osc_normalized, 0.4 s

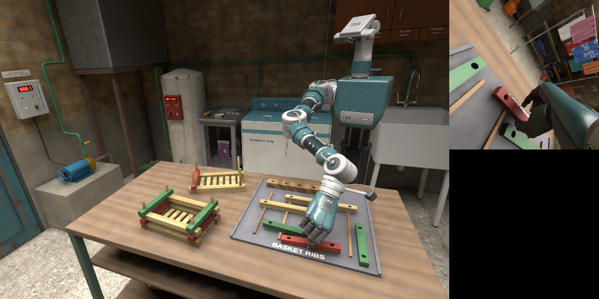R 726 62 904, 11 -36 -93, 96 28 0, 16, tips 15 25 125, 15 68 125, 6 43 74, -10 40 66, -21 39 60. Base. Camera 1298 237 1427, -71 -60 -38, -62 78 -6

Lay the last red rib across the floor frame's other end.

[0.000, -0.005, -0.034, 0.000, 0.000, 0.000, 0.70, 0.000, 0.019, -0.001, 0.001, -0.016, 0.000, 0.000, 0.000, 0.000, 0.000, 0.000, 0.000, 0.000, 0.000, 0.000, 0.000, 0.000, 0.000]
